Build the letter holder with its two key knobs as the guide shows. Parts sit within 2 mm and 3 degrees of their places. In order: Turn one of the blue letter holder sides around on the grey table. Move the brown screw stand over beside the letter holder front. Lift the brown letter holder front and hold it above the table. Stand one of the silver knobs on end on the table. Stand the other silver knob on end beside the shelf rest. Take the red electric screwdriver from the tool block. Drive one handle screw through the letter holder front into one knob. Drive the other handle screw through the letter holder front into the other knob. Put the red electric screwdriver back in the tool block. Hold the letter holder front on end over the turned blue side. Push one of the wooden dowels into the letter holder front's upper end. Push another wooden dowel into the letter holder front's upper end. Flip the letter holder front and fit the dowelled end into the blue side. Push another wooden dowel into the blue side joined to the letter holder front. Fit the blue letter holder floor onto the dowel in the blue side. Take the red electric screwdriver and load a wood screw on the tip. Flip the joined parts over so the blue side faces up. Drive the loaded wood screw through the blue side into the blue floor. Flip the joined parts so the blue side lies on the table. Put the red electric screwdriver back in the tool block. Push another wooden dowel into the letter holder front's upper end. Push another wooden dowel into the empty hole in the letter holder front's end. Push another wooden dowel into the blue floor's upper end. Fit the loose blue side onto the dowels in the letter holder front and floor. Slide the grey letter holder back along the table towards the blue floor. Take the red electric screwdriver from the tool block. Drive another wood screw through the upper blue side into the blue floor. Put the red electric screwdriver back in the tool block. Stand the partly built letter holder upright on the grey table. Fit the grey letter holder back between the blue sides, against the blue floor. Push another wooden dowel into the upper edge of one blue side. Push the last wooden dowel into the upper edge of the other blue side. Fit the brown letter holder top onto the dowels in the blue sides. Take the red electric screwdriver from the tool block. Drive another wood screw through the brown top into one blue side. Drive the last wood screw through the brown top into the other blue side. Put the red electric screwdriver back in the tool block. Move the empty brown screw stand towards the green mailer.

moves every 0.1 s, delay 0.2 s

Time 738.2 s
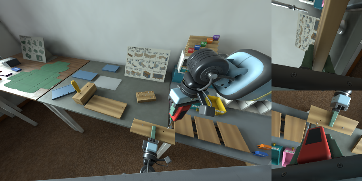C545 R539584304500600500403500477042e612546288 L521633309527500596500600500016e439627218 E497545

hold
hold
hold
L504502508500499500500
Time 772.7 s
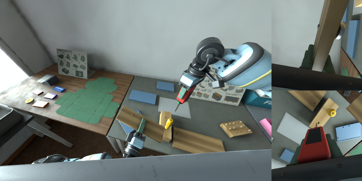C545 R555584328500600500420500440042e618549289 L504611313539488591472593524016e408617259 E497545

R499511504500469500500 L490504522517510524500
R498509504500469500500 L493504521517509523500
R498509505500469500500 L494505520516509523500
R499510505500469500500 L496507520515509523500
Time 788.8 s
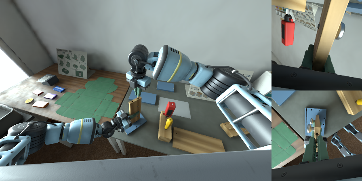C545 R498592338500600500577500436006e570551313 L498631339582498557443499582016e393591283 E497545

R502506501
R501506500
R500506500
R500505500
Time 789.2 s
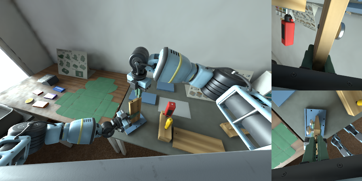C545 R499595338500600500577500436006e571552313 L498631339582498557443499582016e393591283 E497545

hold
R500500500500500500500 L500500500500500500500
hold
hold
hold
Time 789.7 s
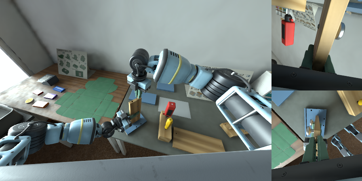C545 R499596338499600500577501436006e571553313 L498631339582498557443499582016e393591283 E497545

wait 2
R501502500500500499500
R501504500
R501506500
R501507500
R501506501
hold
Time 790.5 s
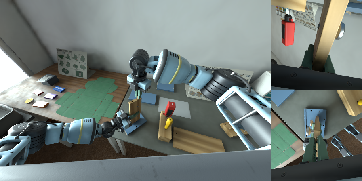C545 R499596338500600500577500436006e571553313 L498631339582498557443499582016e393591283 E497545

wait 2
R501505500
R501507500
R501509500
R501511500
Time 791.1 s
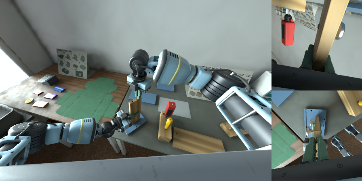C545 R499597338500600500577500437006e571553313 L498631339582498557443499582016e393591283 E497545

hold
hold
R501505501
R501503501500500500510
R501503500500500500509
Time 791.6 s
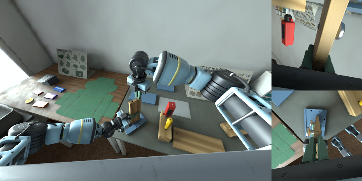C545 R499598338500600501577501437006e571554313 L498631339582498557443499582016e393591283 E497545

hold
hold
R500498500
R500493500
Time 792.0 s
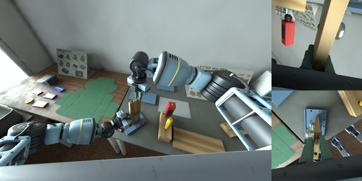C545 R499599338500600500577500437015e571554312 L498631339582498557443499582016e393591282 E497545

R500488500
R500489500
R500493500
R500497499
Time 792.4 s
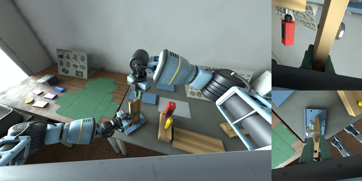C545 R499596338500600500577500437015e571552313 L498631339582498557443499582016e393591283 E497545

hold
hold
R501501500500500500485
hold
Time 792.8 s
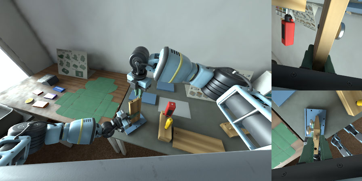C545 R499594338500600500577500437015e571551313 L498631339582498557443499582016e393591283 E497545

R500500500
hold
R500501500
R500505500
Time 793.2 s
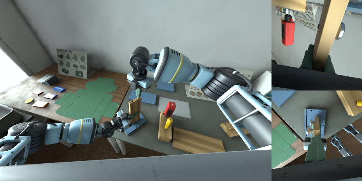C545 R499594338500600500577501437000e571551313 L498631339582498557443499582016e393591283 E497545

R500508500
R500510500
R500511500
R501515500
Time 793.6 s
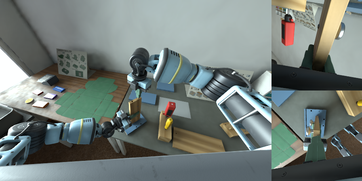C545 R499595338500600500577501437000e571552313 L498631339582498557443499582016e393591283 E497545

R501518501
R501519501
R502520501
R502521501
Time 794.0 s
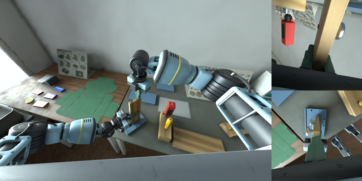C545 R499597338499600501577501437000e571553313 L498631339582498557443499582016e393591283 E497545

hold
hold
R502508501
R503496502
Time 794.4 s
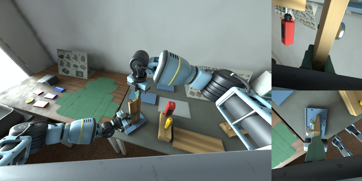C544 R499597338498600501578502437000e571554313 L498631340582497557443500582016e394591283 E497545

R510486507501500499500
R519481513
R531493519
R541508524
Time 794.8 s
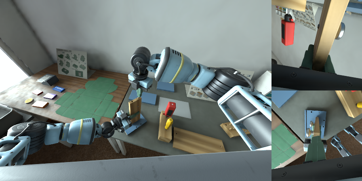C545 R503592340500600501578501437000e574550312 L498631339582498557443499582016e393591282 E497545

R547515523
R549515517
R551514509
R553512503500500500511
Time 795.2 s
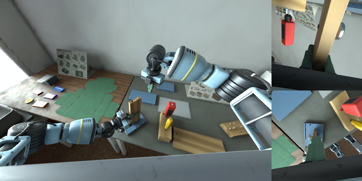C545 R520596348500600501578501437000e583552310 L498631339582498557443499582016e393591282 E497545

R553510498
R553510495499500500517
R552510493
R553510493 L500500500
